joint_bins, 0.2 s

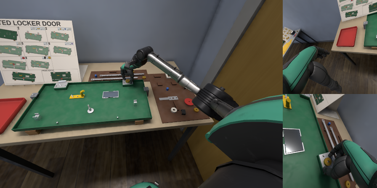R joints 52 40 -36 79 56 -66 -4, 627 -261 67, -1 -1 -100, 92 39 -1, 20, tips 16 22 124, 15 71 126, 7 44 67, -10 42 59, -22 41 53. L joints 70 106 -49 131 78 -73 51, 399 399 260, 1 -1 -100, -94 -34 -1, 96, tips 15 12 123, 21 -106 124, 4 -106 125, -13 -107 122, -28 -104 102. Torso joints 265. Base. Head -30 40. Camera 118 -42 497, 60 -38 -70, -49 -87 5

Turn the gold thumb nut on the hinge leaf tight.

127 129 129 129 128 130 128 56 128 128 128 128 128 128 128 128 131 128 128 131 128 127 129 128 128 128 128 128 128 128 255 128 128 128 128 128 128 128 128 128 128 128 128 128 128 128 128 128 128 128 128 128
